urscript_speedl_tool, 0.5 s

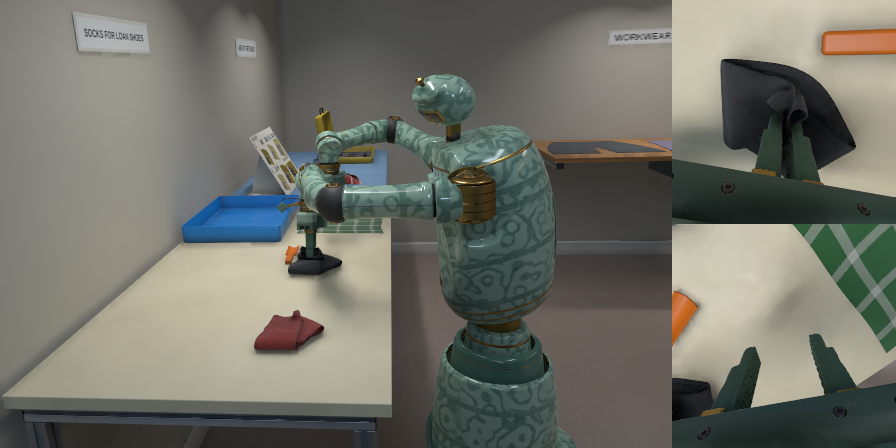R -32 455 1797, 1 100 0, 61 0 79, 50. L -92 520 1541, -4 99 -15, 29 16 95, 6. Base. Camera 566, -1 27 96, 100 4 0

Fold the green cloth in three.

speedl(in_tool([0.000, 0.000, 0.000, 0.00, 0.00, 0.00]), a=5) # right
rq_move(139) # right
speedl(in_tool([-0.002, 0.047, 0.006, 0.01, 0.00, 0.02]), a=5) # left
rq_move(185) # left
set_base([0.000, 0.000, 0.000])
